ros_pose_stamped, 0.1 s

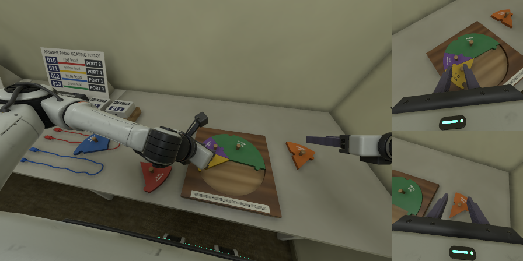R 503 -367 927, 67 12 -73, 18 -98 0, 60. L 424 20 881, 55 -32 -77, -50 -86 0, 36. Base. Head 10 48. Camera 147 14 1289, 66 12 -74, 18 -98 0
right_pose: {position: {x: 0.5032, y: -0.3670, z: 0.9267}, orientation: {x: -0.927, y: -0.082, z: -0.365, w: 0.032}}
right_gripper: {position: 0.0600}
left_pose: {position: {x: 0.4240, y: 0.0203, z: 0.8806}, orientation: {x: 0.909, y: -0.245, z: 0.324, w: 0.089}}
left_gripper: {position: 0.0355}
base: {forward: 0.0000, left: 0.0000, turn_left: 0.000}
head: {pan: 0.176, tilt: 0.837}

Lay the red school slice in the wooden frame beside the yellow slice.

right_pose: {position: {x: 0.5033, y: -0.3669, z: 0.9262}, orientation: {x: -0.927, y: -0.082, z: -0.365, w: 0.032}}
left_pose: {position: {x: 0.4367, y: 0.0263, z: 0.8837}, orientation: {x: 0.928, y: -0.175, z: 0.323, w: 0.063}}
left_gripper: {position: 0.0564}
base: {forward: -0.0002, left: 0.0001, turn_left: 0.000}
